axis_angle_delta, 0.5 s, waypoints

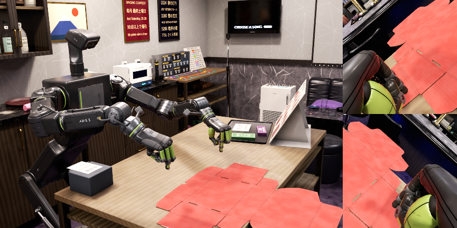R 704 -315 156, 18 12 -98, 96 19 20, 0, tips 21 44 81, 17 48 125, 6 43 74, -10 40 66, -23 39 60. L 710 99 79, 23 -16 -96, -92 29 -26, 0, tips 21 -44 81, 17 -48 125, 6 -44 74, -10 -40 66, -22 -39 60. Base. Camera 1269 -1194 592, -51 82 -25, 85 52 -3

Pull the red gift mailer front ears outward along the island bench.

right position: -0.3 -1.4 -8.0; thumb: 0.0 0.0 0.0; index: 0.0 0.0 0.0; middle: 0.0 0.0 0.0; ring: 0.0 0.0 0.0; little: 0.0 0.0 0.0
left position: 0.4 0.3 -4.0; thumb: 0.0 0.0 0.0; index: 0.0 0.0 0.0; middle: 0.0 0.0 0.0; ring: 0.0 0.0 0.0; little: 0.0 0.0 0.0
base: 0.0 0.0 0.0
